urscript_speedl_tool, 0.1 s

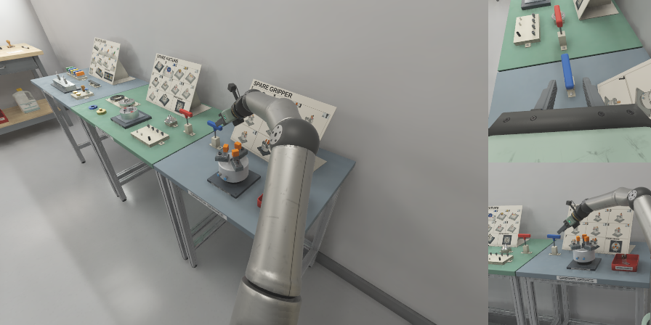R -89 456 872, -54 64 55, 71 0 71, 45. Camera 607, 0 61 79, 100 0 0

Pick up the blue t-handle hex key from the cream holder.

speedl(in_tool([0.005, 0.005, 0.059, 0.13, 0.07, -0.08]), a=5)
rq_move(151)
